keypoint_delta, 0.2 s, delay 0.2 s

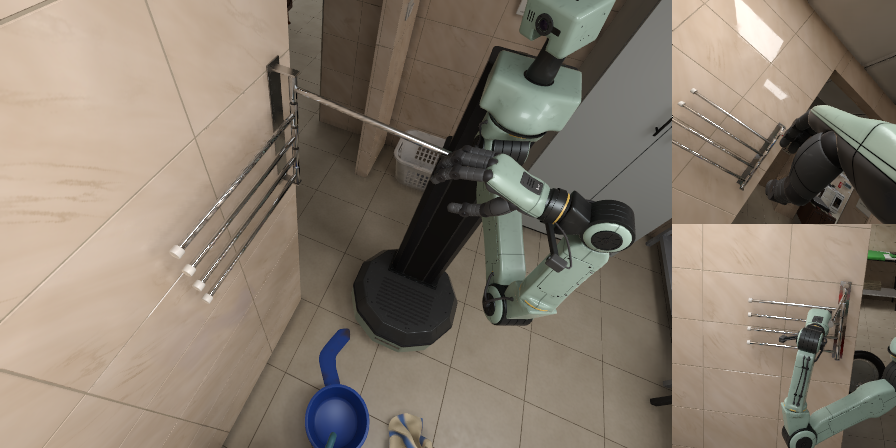R 256 492 426, -65 66 38, -57 -75 34, 60, tips 20 17 149, 27 96 150, 5 96 150, -16 96 145. Camera 1931, 6 82 57, 100 -7 0

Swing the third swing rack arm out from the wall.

R521503532494494506502498503t500499500i500499500r500500500
